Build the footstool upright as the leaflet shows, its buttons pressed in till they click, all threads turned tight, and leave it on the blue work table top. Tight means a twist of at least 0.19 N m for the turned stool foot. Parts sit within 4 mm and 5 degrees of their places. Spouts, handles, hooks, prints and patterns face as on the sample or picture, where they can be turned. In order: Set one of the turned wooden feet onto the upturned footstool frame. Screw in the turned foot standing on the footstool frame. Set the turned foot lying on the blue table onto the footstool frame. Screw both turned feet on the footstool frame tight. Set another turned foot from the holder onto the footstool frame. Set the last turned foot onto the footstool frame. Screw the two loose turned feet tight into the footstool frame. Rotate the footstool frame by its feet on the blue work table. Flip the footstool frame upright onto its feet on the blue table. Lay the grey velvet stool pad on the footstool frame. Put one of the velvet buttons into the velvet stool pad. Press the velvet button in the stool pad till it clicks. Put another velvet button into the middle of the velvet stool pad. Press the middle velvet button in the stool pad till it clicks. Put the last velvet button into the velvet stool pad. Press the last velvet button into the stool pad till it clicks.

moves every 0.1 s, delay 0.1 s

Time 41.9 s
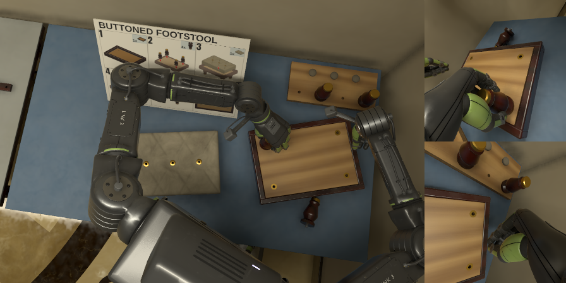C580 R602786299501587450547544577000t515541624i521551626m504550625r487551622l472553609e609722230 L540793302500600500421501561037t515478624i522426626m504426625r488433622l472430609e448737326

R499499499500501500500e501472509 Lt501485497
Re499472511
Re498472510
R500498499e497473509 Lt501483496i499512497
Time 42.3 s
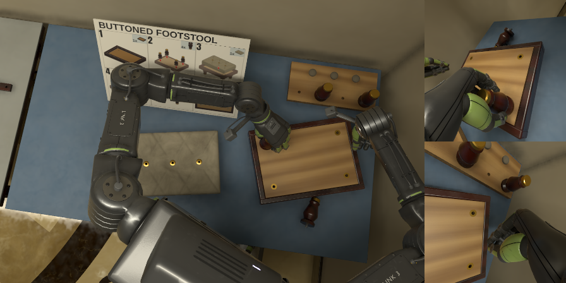C580 R602786299500586450547544576000t515541624i521551626m504550625r487551622l472553609e610710233 L540793302500600500421500561038t515479624i521426626m504426625r488433622l472430609e448737326

Re497484507 Lt501480495i499514497m501508498
Lt502478495
hold
hold
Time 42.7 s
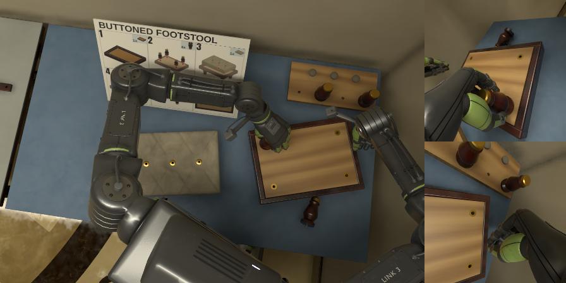C580 R602786299500587450547544576000t515541624i521551626m504550625r487551622l472553609e609703235 L540793302500600500421500561037t515478624i521426625m504426625r488433622l472430609e448737326

Rt501503499i500498499
Rt500495501i501508502m500505502r500498499
Rt500477504i502526504m500516504r502489488l503495496
Rt499465503i503539502m501536505r503483467l509484481
Rt501461500i501540498m502545501r503490453l509483463
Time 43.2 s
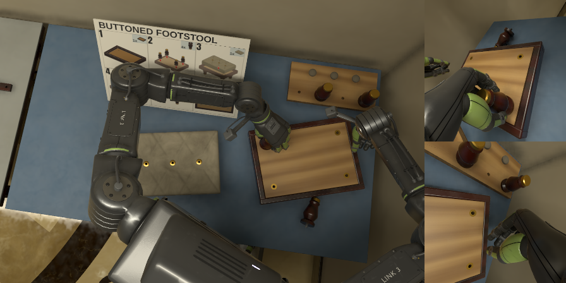C580 R602786299500587450547544576020t514529627i523567629m504560628r488543614l474550607e609703235 L540793302500600500421500561037t515478624i521426625m504426625r488433622l472430609e448737326

Rt501470497m502540497r501503460l503493459
Rt501478495r499506479l499501472
Ri501511497m501510497r499503493
Rl500500497
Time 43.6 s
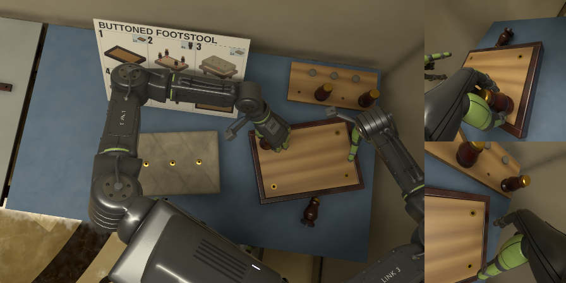C580 R602786299500587450547544576095t515492624i523598627m506605626r491540568l479538563e609703235 L540793302500600500421500561037t515478624i521426625m504426625r488433622l472430609e448737326

R499499498500501500500t500509501i501497499m500493499r500500498l500501497 Lt501483496i499512498m500507498
R496499494499504498500t500516501i500489500m500489499 Lt501486497i499511498
R493500490499508496500t500516501i500488500m500489500 Lt501484496i499512497
R491500486498512494500t500512500i500489500m500488500 Lt501481495i500513497m501508498
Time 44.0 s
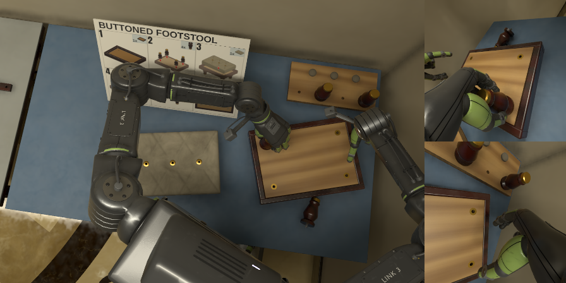C580 R601786298500586449551544574080t515501625i524594626m506597625r490540566l479539560e609703235 L540793302500600500421500561038t515478624i521426626m504426625r488433622l472430609e448737326

R490501482497515493500t500506500i500495500m500488500 Lt502480495i500514497
R488501481497516493500i500495500m500495500 Lt502479494i500515497
R487501482498516493500i500501500 Lm500509498
R488501481497516493500t500507500i500498500m500499500r500500499l500500499
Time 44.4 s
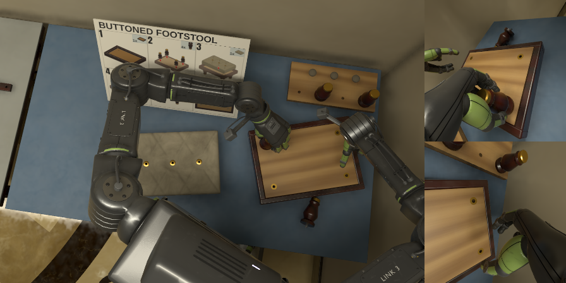C580 R597787290496585447570540559063t515509624i524587625m506587625r490540566l479539560e608702236 L540793302500600500421500561037t516478624i522426625m504426625r488433622l472430609e448737326

R488502481497516493500t500501500i500499500m500499500r499500500e495500508 Lt501483496i499512498m500508498
R488502481497516493500t500507500i499495500m500495500r500500499l500500499 Lt501486497i499511498m501507498
R488501482497516492500t500497500i500498500m500498500r500500501l500500501
R488502481497516492500l500500501 Lt501485497
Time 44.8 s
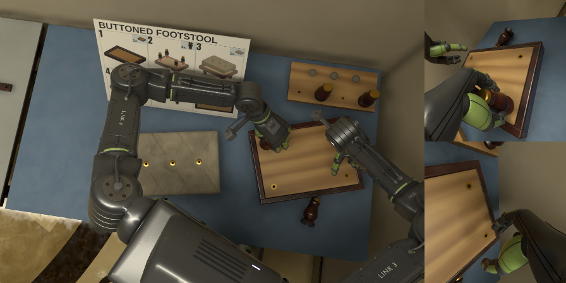C580 R592788282492583445586534539056t515513625i523584625m506584625r490540565l479539559e607702238 L540793302501600500421501561037t516478624i522426626m504426626r488433622l472430609e448737326

R488501481497516493500 Lt501482496i499513497
R489501480497516493500 Lt501480495i499514497m500508497
R488501481497516493500 Lt501479495i499515497
R488501481497516493500
